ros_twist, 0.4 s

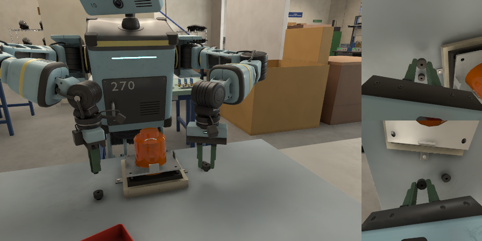R 452 -164 64, 0 0 -100, 95 30 0, 24. L 527 152 58, 0 0 -100, -45 -89 0, 25. Base. Camera 1122 -93 404, -91 26 -31, 27 96 -1

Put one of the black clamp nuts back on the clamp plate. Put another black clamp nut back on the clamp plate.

right_twist: {linear: {x: -0.047, y: 0.079, z: 0.042}, angular: {x: 0.00, y: 0.00, z: 1.99}}
right_gripper: {position: 0.000}
left_twist: {linear: {x: -0.005, y: -0.065, z: 0.049}, angular: {x: -0.01, y: 0.00, z: 1.72}}
left_gripper: {position: 0.000}
cmd_vel: {linear: {x: 0.000, y: 0.000}, angular: {z: 0.000}}
